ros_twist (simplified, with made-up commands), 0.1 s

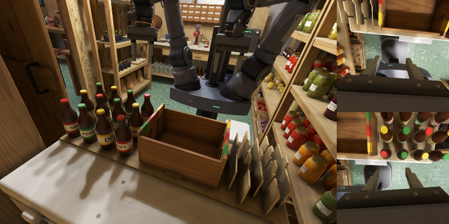R 376 -279 326, 19 3 -98, 12 -99 -1, 60. L 348 59 325, -1 0 -100, 0 -100 0, 63. Base. Camera 979 63 500, -80 -28 -53, -36 93 5

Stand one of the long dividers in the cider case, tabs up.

right_twist: {linear: {x: 0.014, y: -0.021, z: -0.095}, angular: {x: 0.00, y: -0.19, z: 0.10}}
right_gripper: {position: 0.049}
left_twist: {linear: {x: 0.110, y: 0.140, z: -0.159}, angular: {x: 0.01, y: 0.03, z: -0.01}}
left_gripper: {position: 0.030}
cmd_vel: {linear: {x: 0.000, y: 0.000}, angular: {z: 0.00}}
